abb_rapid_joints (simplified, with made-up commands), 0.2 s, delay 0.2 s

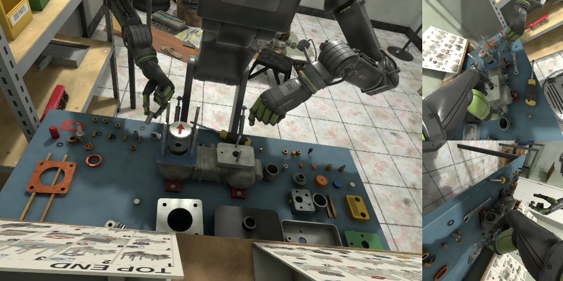R joints -44 43 -1 137 32 -27 -86, 314 -230 99, 85 -17 -49, 6 97 -23, 3, tips 15 33 124, 17 57 126, 7 45 63, -10 43 56, -22 42 51. L joints 40 40 -46 123 67 -77 -8, 370 73 182, 0 0 -100, -31 95 0, 39, tips 15 -10 124, 15 -84 125, 7 -43 74, -10 -40 66, -21 -39 60. Torso joints 459. Base. Camera 892 -154 662, -66 13 -74, -1 98 18
T_ROB_R: MoveAbsJ [-43.7,43.1,-0.8,137.1,32.0,-27.2,-86.0], v10, fine, tool0;
T_ROB_R: g_MoveTo 2.9;
T_ROB_R: Set_thumb [15.3,33.3,124.1];
T_ROB_R: Set_index [16.6,57.1,125.7];
T_ROB_R: Set_middle [6.6,45.3,62.8];
T_ROB_R: Set_ring [-10.0,43.0,55.8];
T_ROB_R: Set_little [-21.9,41.9,50.8];
T_ROB_L: MoveAbsJ [39.6,39.9,-46.3,123.5,66.6,-76.8,-8.5], v10, fine, tool0;
T_ROB_L: g_MoveTo 39.2;
T_ROB_L: Set_thumb [14.8,-9.6,124.1];
T_ROB_L: Set_index [15.1,-84.3,125.2];
T_ROB_L: Set_middle [6.6,-43.4,74.4];
T_ROB_L: Set_ring [-9.8,-40.2,66.0];
T_ROB_L: Set_little [-21.3,-39.3,59.7];
Set_torso [458.6];
Set_base [0.0,0.0,0.0];

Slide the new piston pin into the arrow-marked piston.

T_ROB_R: MoveAbsJ [-44.2,44.0,-9.1,139.0,17.0,-21.6,-99.7], v200, fine, tool0;
T_ROB_R: g_MoveTo 0.0;
T_ROB_R: Set_thumb [17.0,47.9,119.3];
T_ROB_R: Set_index [18.0,43.6,120.8];
T_ROB_R: Set_middle [6.6,44.5,63.2];
T_ROB_R: Set_ring [-10.1,43.2,55.7];
T_ROB_R: Set_little [-21.5,41.7,51.0];
T_ROB_L: Set_thumb [14.8,-8.8,124.8];
T_ROB_L: Set_index [15.2,-84.5,125.2];
T_ROB_L: Set_middle [6.6,-43.3,73.6];
T_ROB_L: Set_ring [-9.9,-40.1,65.2];
T_ROB_L: Set_little [-21.1,-39.3,59.8];
